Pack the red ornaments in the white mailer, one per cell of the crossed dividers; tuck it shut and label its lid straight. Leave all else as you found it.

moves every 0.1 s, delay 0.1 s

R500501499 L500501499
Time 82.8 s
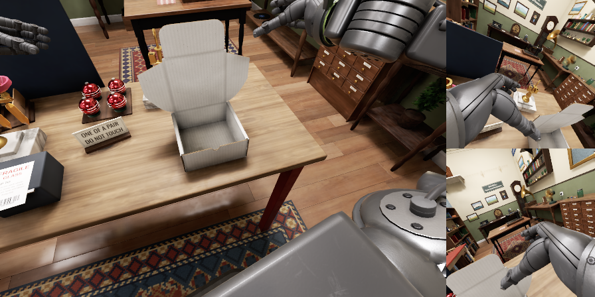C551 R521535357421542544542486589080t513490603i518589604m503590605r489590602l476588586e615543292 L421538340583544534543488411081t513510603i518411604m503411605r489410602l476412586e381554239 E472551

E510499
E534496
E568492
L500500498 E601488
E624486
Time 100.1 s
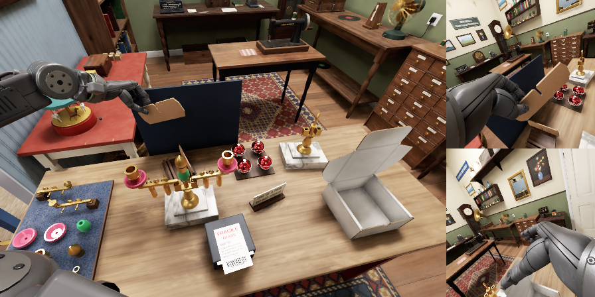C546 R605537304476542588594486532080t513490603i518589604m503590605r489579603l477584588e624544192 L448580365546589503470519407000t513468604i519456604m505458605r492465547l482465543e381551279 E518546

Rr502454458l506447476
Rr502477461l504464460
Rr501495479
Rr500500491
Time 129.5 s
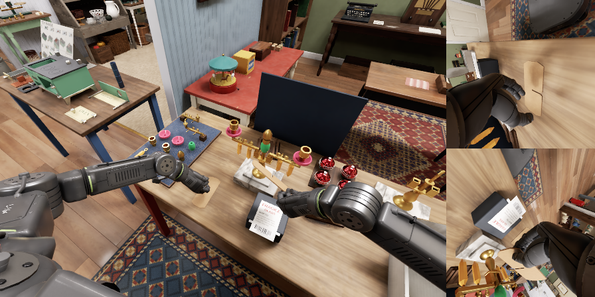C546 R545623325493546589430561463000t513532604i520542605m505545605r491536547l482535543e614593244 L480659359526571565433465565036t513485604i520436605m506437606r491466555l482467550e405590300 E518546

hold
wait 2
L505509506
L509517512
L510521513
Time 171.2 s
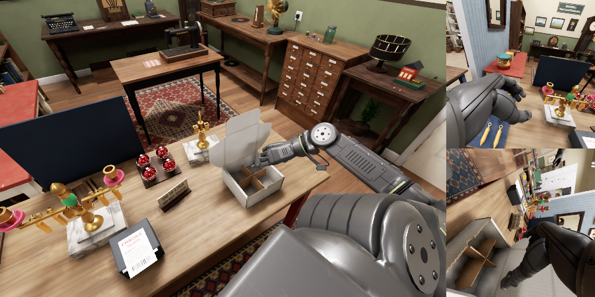C545 R536628362471583548409492460061t513489603i512589604m505537563r492534555l482533550e600591288 L368587246538567564586501448026t512480605i520442605m505441605r491466555l482467550e409585147 E457545

B555520445
B553520446
B546517453
R504501499 L505498499500500500500 B535513465
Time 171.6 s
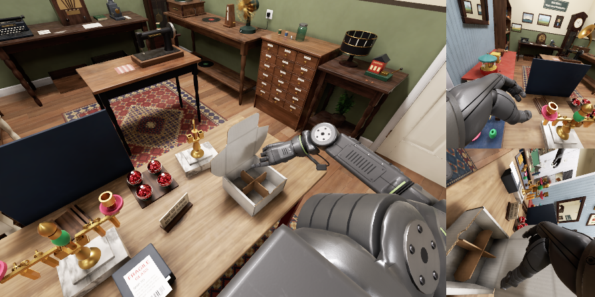C545 R538628361472583548409492460061t513489603i512589604m505537563r492534555l482533550e605590287 L369588245539567563585500448026t512480605i520442605m505441605r491466555l482467550e417585143 E457545

B519507480
hold
hold
hold
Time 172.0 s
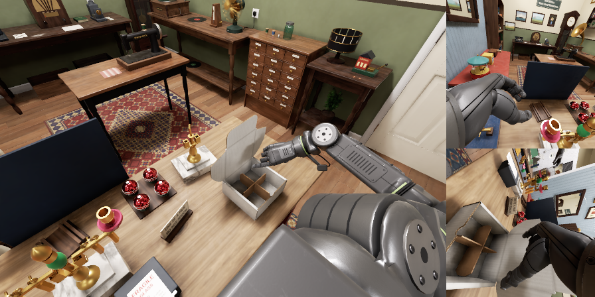C545 R538628361472583548409492460061t513489603i512589604m505537563r492534555l482533550e602591285 L369587245539567563585500448026t512480605i520442605m505441605r491466555l482467550e412585145 E457545

hold
hold
hold
hold
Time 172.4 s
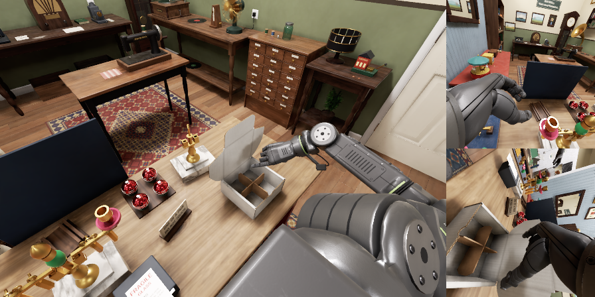C545 R537628361472583548409492460061t513489603i512589604m505537563r492534555l482533550e602590286 L369588245539567563585500448026t512480605i520442605m505441605r491466555l482467550e411585146 E457545

hold
hold
hold
hold
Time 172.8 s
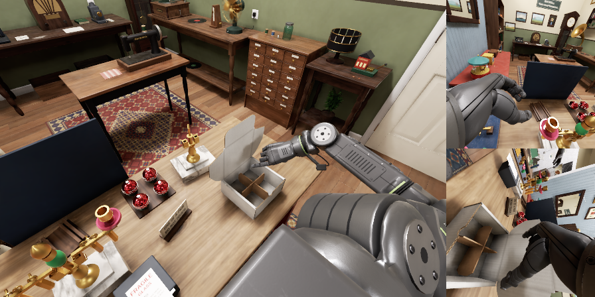C545 R537628361472583548409492460061t513489603i512589604m505537563r492534555l482533550e602591286 L368588245539567563586500448026t512480605i520442605m505441605r491466555l482467550e411585146 E457545

hold
hold
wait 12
R487504494501500500500t500508501i500496501
R472508488502499500500i500495501
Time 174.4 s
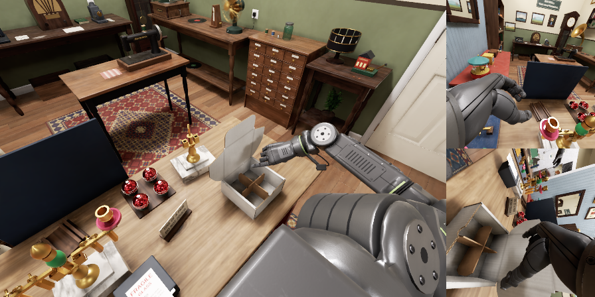C545 R537628361472583548409492460061t513489603i512589604m505537563r492534555l482533550e602591286 L369588245539567563586500448026t512480605i520442605m505441605r491466555l482467550e411585146 E457545

R456513479503499500500t500506501i500495501
R447517473503498500500t500505501i500498500
R443520469503499500500t500509502i500495501m500500498r500500499l501500499e495504508
R442522468503499500500t500501500i500503499m500500499r499500500l501500500
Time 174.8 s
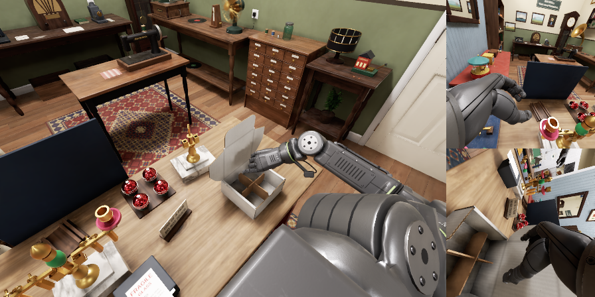C545 R523632355472582550409494459047t513498605i513579607m505537563r492534555l482533550e600593288 L369588245539567563586500448026t512480605i520442605m505441605r491466555l482467550e411585146 E457545

R441523469t500504501i500502500
R439522472502499501500t500508500i500497500m500500498r500500498l500500498
R436520477501499500500t500513500i500490501m500500497e470531521
R434518483l501500498e460540520
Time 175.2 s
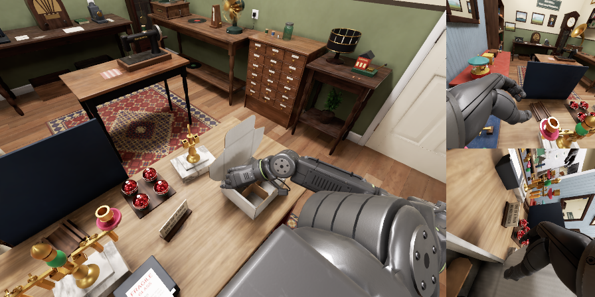C545 R504639346472581552409495458038t513506606i513575607m505537560r491534554l482533549e595598293 L369588245539567563586500448026t512480605i520442605m505441605r491466555l482467550e411585146 E457545

R432515489t500489499i500508498m500500503r500500502l500500502e450545518
R431513494500500500500r500500502l500500501e442545516
R430510498l500500502e436542515
R429508501500500499500
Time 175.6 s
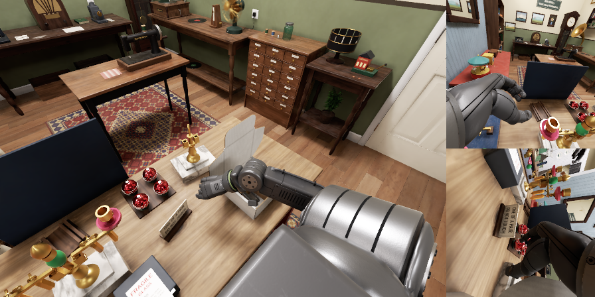C545 R485644342472581552409496458042t513502605i513577606m505536562r492533555l482533549e583609297 L369588245539567563586500448026t512480605i520442605m505441605r491466555l482467550e411585146 E457545

R429506504
R429505506500500499500
R430504508
R430503510500501499500
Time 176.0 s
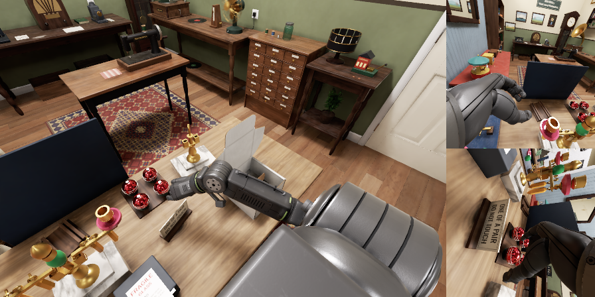C545 R459646344474581552409497458049t513497604i513581605m505537563r492533555l482533550e555621303 L369588245539567563586500448026t512480605i520442605m505441605r491466555l482467550e411585146 E457545

R430502511e426505511
R430502512e426499509
R431502513501500499500
R433502515
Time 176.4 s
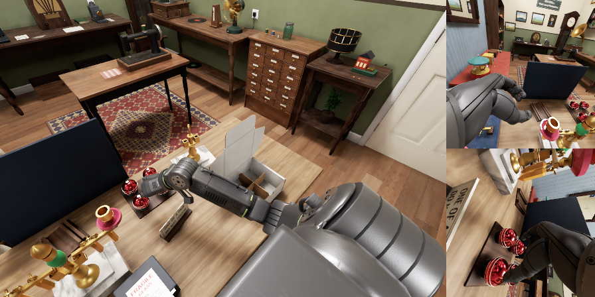C545 R437647347475582552409498459049t513497604i513581605m505537563r492533555l482533550e532622306 L369588245539567563586500448026t512480605i520442605m505441605r491466555l482467550e412585146 E457545

R440502514
R450501512502500500500e451479515
R468501508501500500500e470483513
hold
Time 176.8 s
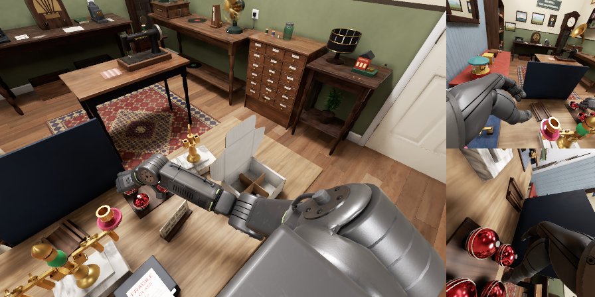C545 R419648351476581553409500459049t513497604i513581605m505537563r492533555l482533550e517618309 L369588245539567563586500448026t512480605i520442605m505441605r491466555l482467550e412585146 E457545

hold
hold
hold
hold
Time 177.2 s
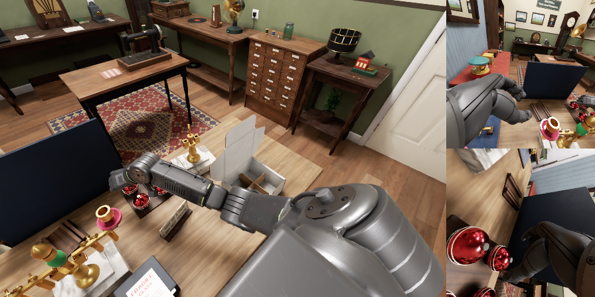C545 R415648352476581553409500459049t513497604i513581605m505537563r492533555l482533550e514615311 L369588245539567563586500448026t512480605i520442605m505441605r491466555l482467550e412585146 E457545

hold
hold
R502501501
hold
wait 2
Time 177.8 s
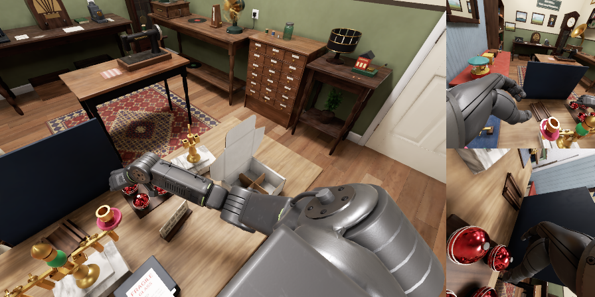C545 R415648353476581553409500459049t513497604i513581605m505537563r492533555l482533550e514615311 L369588245539567563586500448026t512480605i520442605m505441605r491466555l482467550e412585146 E457545

hold
R499510504e498495505
R498520508e496492508
R497527512501501500500e492491508
R496528512
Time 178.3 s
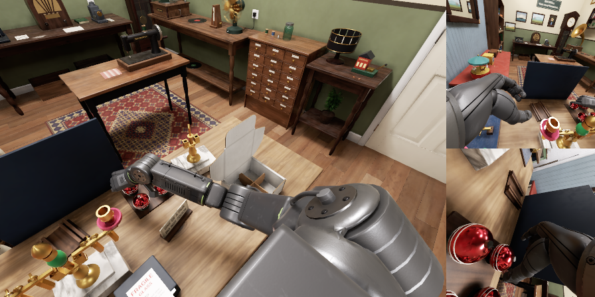C545 R414653355476581554409500459049t513497604i513581605m505537563r492533555l482533550e513614313 L369588245539567564586500448026t512480605i520442605m505441605r491466555l482467550e412585146 E457545

R496526512
R496522511
R498515508
hold
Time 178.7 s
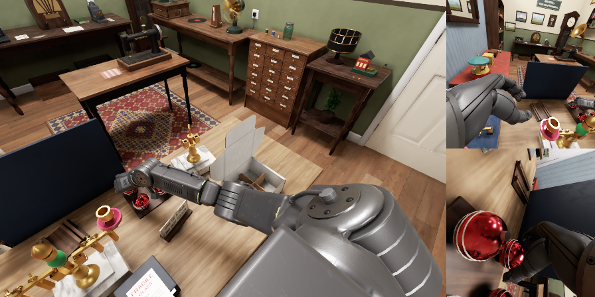C545 R413660358476581554408500460049t513497604i513581605m505537563r492533555l482533550e509611314 L369588245539567564586500448026t512480605i520442605m505441605r491466555l482467550e412585146 E457545

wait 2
R501501500
hold
Rt500505500i500495500
R501502501
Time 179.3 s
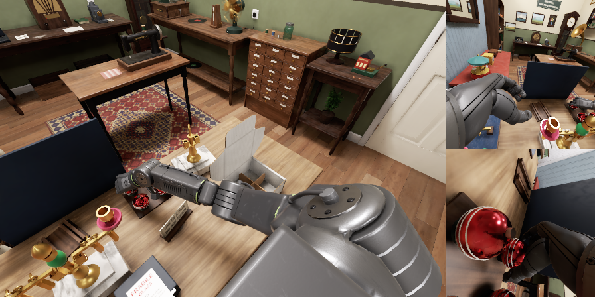C545 R412661359476581554408500460048t513498605i513580606m505537562r492533555l482533550e508611314 L369588245539567563586500448026t512480605i520442605m505441605r491466555l482467550e412585146 E457545

Rt500505500i500496500
Rt500504500i500496500
Rt500504500i500496500
Rt500504500i500496500
Rt500504500i500501500
Rt500503500
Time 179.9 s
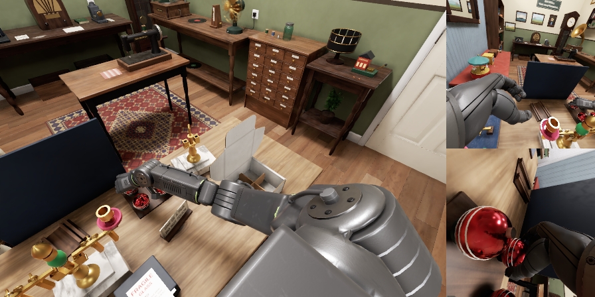C545 R412661359476581554408500460037t513506605i513575605m505537562r492533555l482533550e508611314 L369588245539567564586500448026t512480605i520442605m505441605r491466555l482467550e412585146 E457545

Rt500499500i500499500
Rt500503500i500494500m500500499
Rt500508500i500489500m500500498r500500498l500500498
Rt501512500i501487500m500500497
Rr500500497l501500498
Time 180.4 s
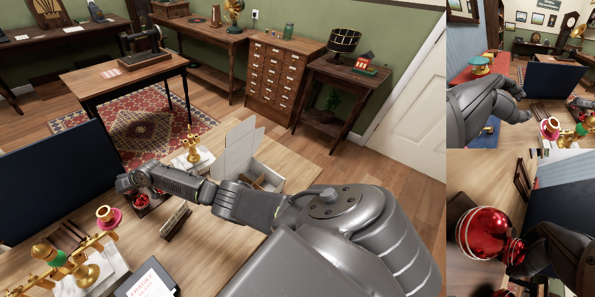C545 R412661359476581554408500460035t513507605i512573605m505537560r492533554l482533549e508611314 L369588245539567564586500448026t512480605i520442605m505441605r491466555l482467550e412585146 E457545

Rt500512499i501487499m500500497l501501498
Rr500500498
Rm500500497r500500498l500500498
R501499500t501512499r500500498l500500498
R501486500
R503472500499500500500m500500498r500500498l500500498
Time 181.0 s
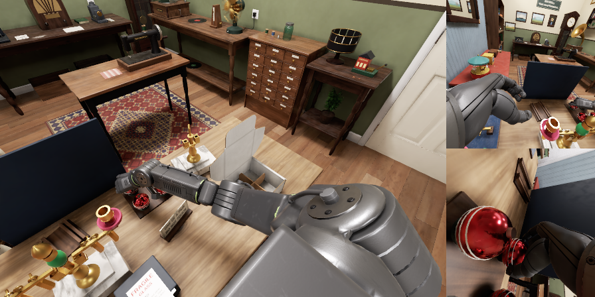C545 R413661359477581554408500460034t512508605i512573605m505537556r492533550l482533545e508611314 L369588245539567563586500448026t512480605i520442605m505441605r491466555l482467550e412585146 E457545

R511458497496500501500
R524453494493501501500
R539456488490501501500m500501498r500501499l500501499
R552462483488502501500
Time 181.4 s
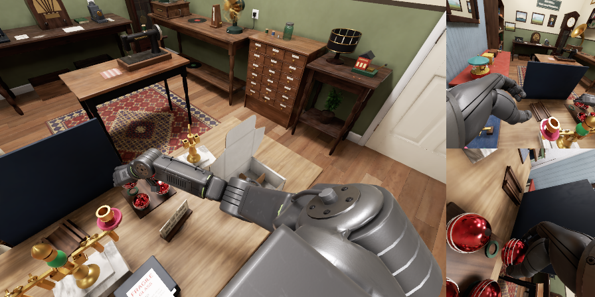C545 R417648358476583551408498460034t513507605i512572605m505537554r492533549l482533544e514612316 L369588245539567564585500448026t512480605i520442605m505441605r491466555l482467550e412585146 E457545

R560471478489502502500
R565478475489503502500
R566484473491503501500r499501499l500501499
R567488473492503501500e565504490
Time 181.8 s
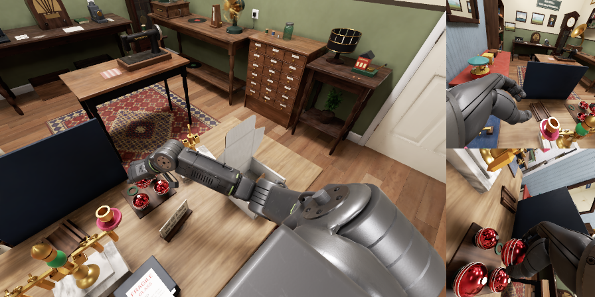C545 R438638349476588540407491464035t513507605i512572605m505538552r492534548l482535543e537616317 L369588245539567564585500448026t512480605i520442605m505441605r491466555l482467550e412585146 E457545

R568491473493503501500e566500487
R569493475493503501500e568495485
R570494477493504501500e570488483
R571496479494504500500e571481482
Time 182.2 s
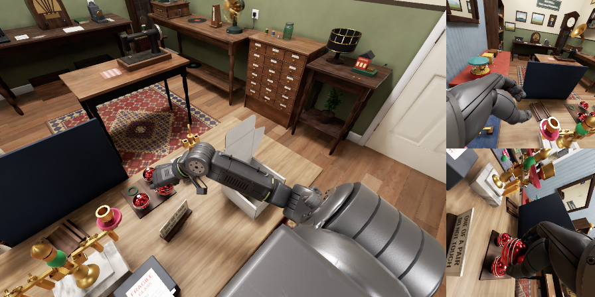C545 R459635341476591534406487469035t513507605i512572605m505538552r491535547l482535543e559615312 L369588245539567563585500448026t512480605i520442605m505441605r491466555l482467550e412585146 E457545

R572497483494504500500e572474479
R572498486494504500500
R572499492495505500500
R572500499495505500500e561461470
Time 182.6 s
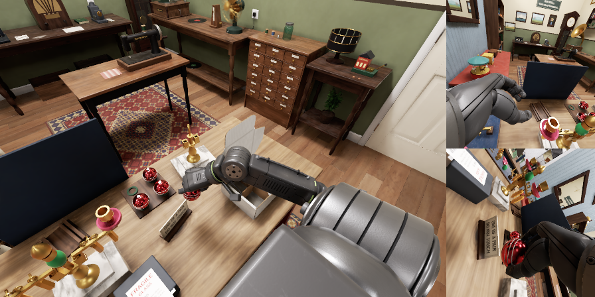C545 R482634336477593530405484474035t513507605i512572605m505538552r491535547l482535543e582606304 L369588245539567563585500448026t512480605i520442605m505441605r491466555l482467550e411585146 E457545

R571501509495506500500e551464468
R570502519495506500500e539470469
R566504530495507499500
R561505540494507499500
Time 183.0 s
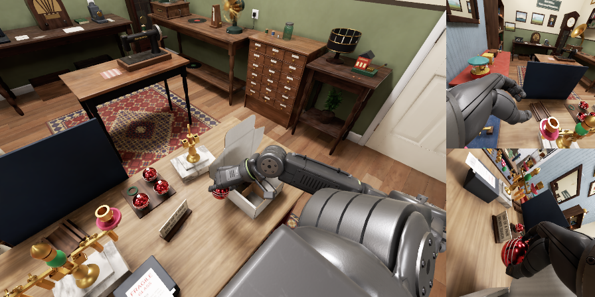C545 R502634339478594526403483480035t513507605i512572605m505538552r491535547l482535543e594597296 L369588245539567563585500448026t512480605i520442605m505441605r491466555l482467550e411585146 E457545

R555507548494506498500
R550509554494506498500
R546511558494505497500
R542512559495505497500
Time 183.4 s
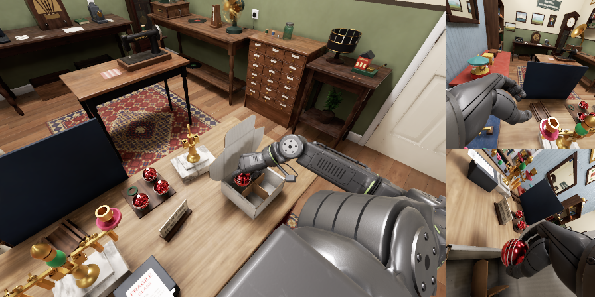C545 R521636357482596520402484489035t513507605i512572605m505538552r491535547l482535543e597593296 L369588245539567563585500448026t512480605i520442605m505441605r491466555l482467550e411585146 E457545

R536512555495505497500
R529511546496504498500
R519508531497503498500
hold
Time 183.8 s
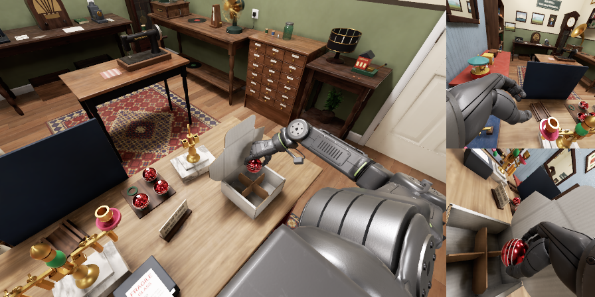C545 R531640372485598515401485493035t513507605i512572605m505538552r491535547l482535543e593592305 L369588245539567563586500448026t512480605i520442605m505441605r491466555l482467550e411585146 E457545

R505502505500501499500
hold
hold
Rt499512499r500501500
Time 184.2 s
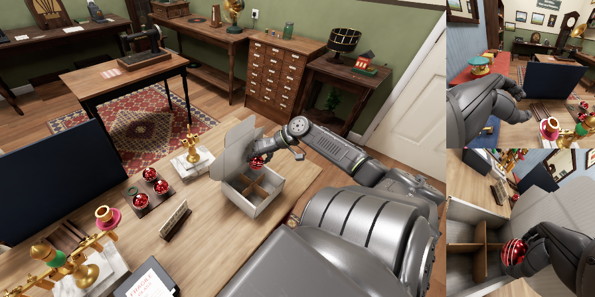C545 R532640374486598515401486494035t513507605i512572605m505538552r491535547l482535543e593592306 L369588245539567563586500448026t512480605i520442605m505441605r491466555l482467550e411585146 E457545

R500501500
R499503500
R497514502
R495527504500499500500
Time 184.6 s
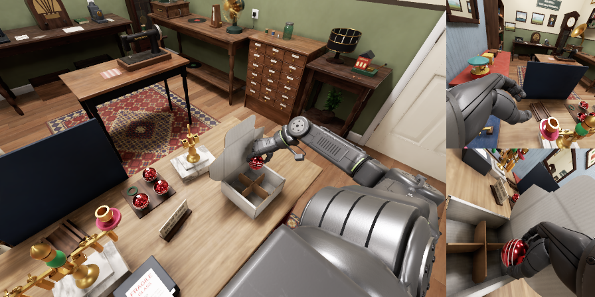C545 R532640374486598515401486494035t512507604i512572605m505538552r491536547l482535543e593592306 L369588245539567563586500448026t512480605i520442605m505441605r491466555l482467550e411585146 E457545

R496540504e486512507
R497546502e485515505
R499543500
R500536499t502512499
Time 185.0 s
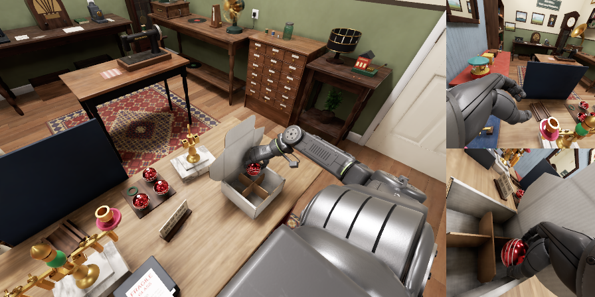C545 R531655375485598514401486493035t511507604i512572605m505538552r491536547l482535543e588597307 L369588245539567563586500448026t512480605i520442605m505441605r491466555l482467550e411585146 E457545

R501526499
R501520499
R501513499
R500507500
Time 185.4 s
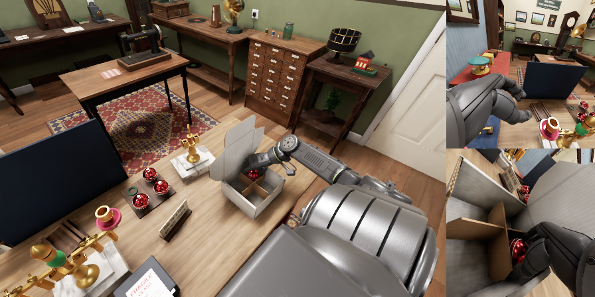C545 R531662375485598515401486493035t513507604i512572605m505538552r491536547l482535543e585601307 L369588245539567563586500448026t512480605i520442605m505441605r491466555l482467550e411585146 E457545

hold
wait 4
R501501499t500506500i501494500
R501502499t499500500i500499500
Rt500499500i500501500
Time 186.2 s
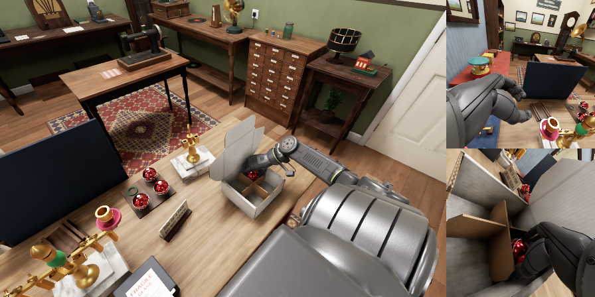C545 R531663375486598515401486493036t513507604i513573605m505538552r491536547l482535543e584601307 L369588245539567563586500448026t512480605i520442605m505441605r491466555l482467550e411585146 E457545

Rt500499500i500502500
Rt501498500i500502500
Rt501497500i500503500
Rt500497500
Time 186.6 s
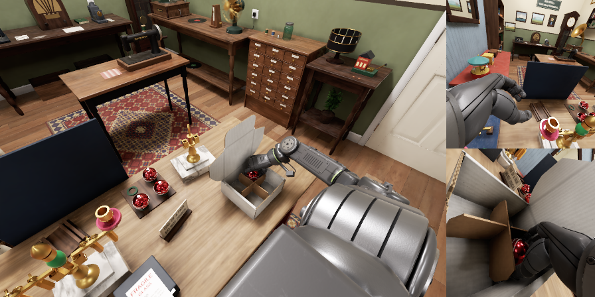C545 R531663375486598515401486493039t513505604i512575605m505538552r491536547l482535543e584601307 L369588245539567563586500448026t512480605i520442605m505441605r491466555l482467550e411585146 E457545

Ri500501500m500499504r500499503l500499501
Rm500498506l501498504
Rm500499507r500498504l500499503
Ri500499500m500500505r500499504l501499505
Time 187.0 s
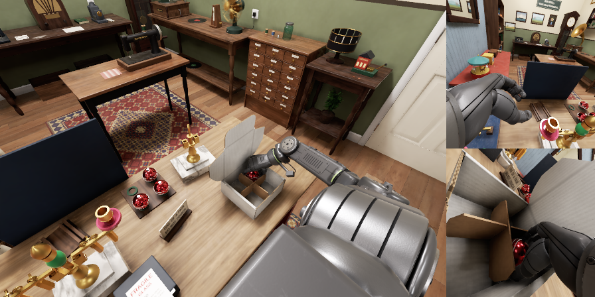C545 R531663375486598515401486493042t513502604i512577605m505537556r491535549l482534544e584601307 L369588245539567563586500448026t512480605i520442605m505441605r491466555l482467550e411585146 E457545

Rm500501504r500499504
Rm500500502r500500504l501499503
Rm500500502r500500502
R500502499m500500502l500500501
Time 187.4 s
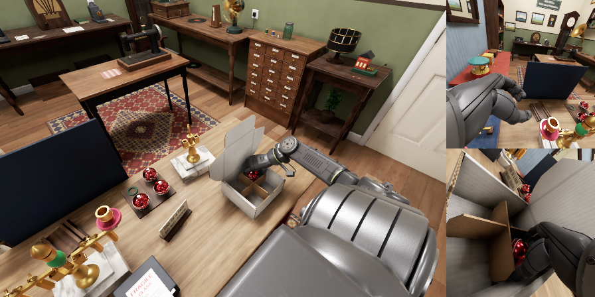C545 R531663375486598515401486493042t512502604i512576605m505537561r491534554l482533549e584601307 L369588245539567563586500448026t512480605i520442605m505441605r491466555l482467550e411585146 E457545

hold
hold
Rm500500502
R501499499t500497500i500503500
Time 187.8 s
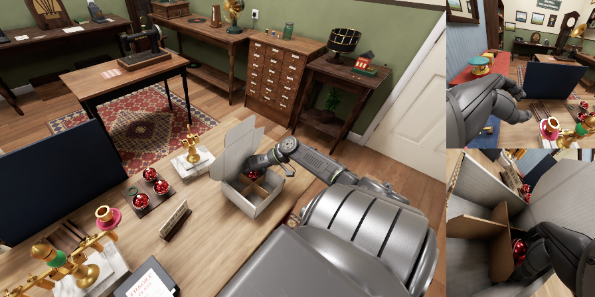C545 R531663375486598515401486493041t512502604i512576605m505536561r492534555l482533550e584601307 L369588245539567563586500448026t512480605i520442605m505441605r491466555l482467550e411585146 E457545

R501486499t500495500i500506500
R502470497m500500502
R501455492502499501500m500501500
R497451483504498501500m500500499
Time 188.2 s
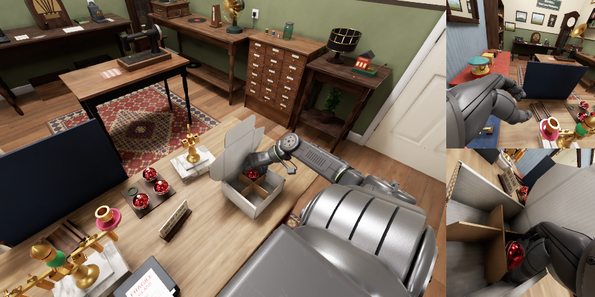C545 R531655374486598515401486493049t512497604i512582605m505537563r492534555l482533550e588597306 L369588245539567563585500448026t512480605i520442605m505441605r491466555l482467550e411585146 E457545

R487460467509495501500
R475473453514493501500
R464487444517491502500e518499464
R457495442518489502500e512503469
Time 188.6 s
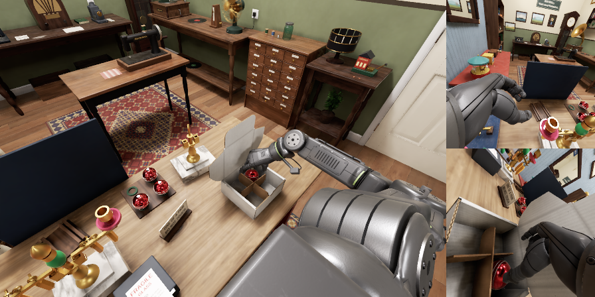C545 R524644362484595527402487485049t512497604i512582605m505536562r492534555l482533550e596594297 L369588245539567563585500448026t512480605i520442605m505441605r491466555l482467550e411585146 E457545

R451499446517489501500e505506479
R445500451517489501500
R440500458515490501500
R435500465514490501500
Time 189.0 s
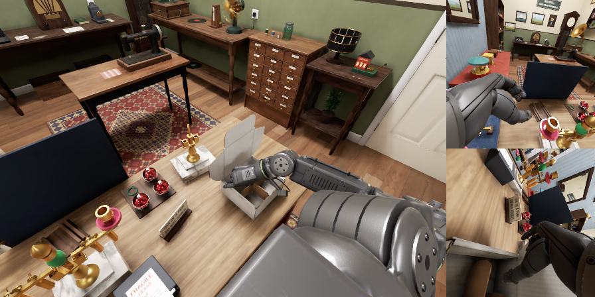C545 R507643346479588543405491471049t512497604i512582605m505536562r492534555l482533550e596597292 L369588245539567563586500448026t512480605i520442605m505441605r491466555l482467550e411585146 E457545

R432500472511492500500e465536510
R430500479510493500500e454543511
R428500484508495500500e444545511
R427501488506495500500e437543512
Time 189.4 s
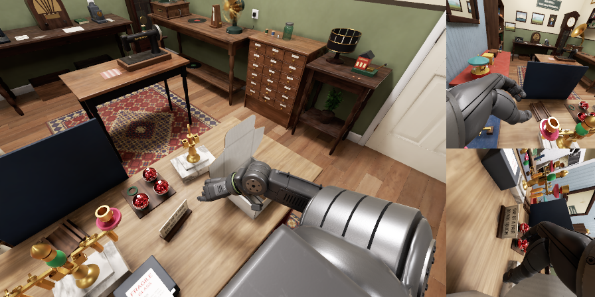C545 R485643339476583551407496463049t512497604i512582605m505536562r492534555l482533550e583610295 L369588245539567563586500448026t512480605i520442605m505441605r491466555l482467550e411585146 E457545

R427502492504496499500
R426503494503497499500
R426505496
R426506497502498499500
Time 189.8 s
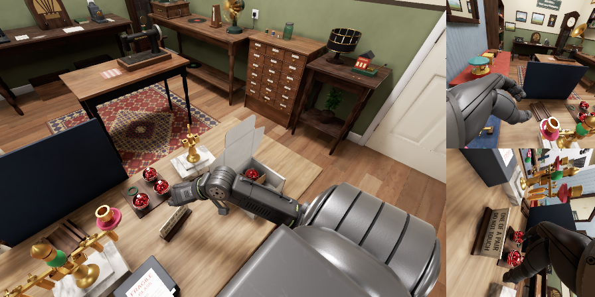C545 R465644337476581553408498460049t512497604i512582605m505536562r492534555l482533550e567619298 L369588245539567563586500448026t512480605i520442605m505441605r491466555l482467550e411585146 E457545

R427508499e425514505
R429508500
R436509500500500500500
R447507500
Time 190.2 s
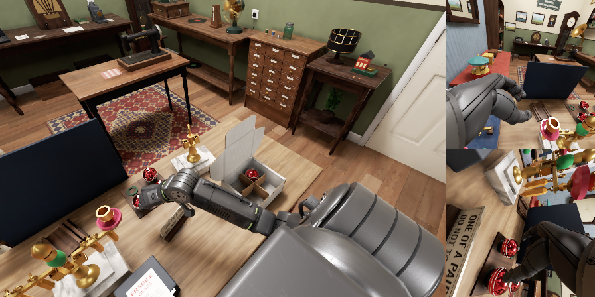C545 R439647337476581554409500459049t512497604i512582605m505536562r492534555l482533550e538625300 L369588245539567563586500448026t512480605i520442605m505441605r491466555l482467550e412585146 E457545

R466505500500500500500
hold
hold
hold
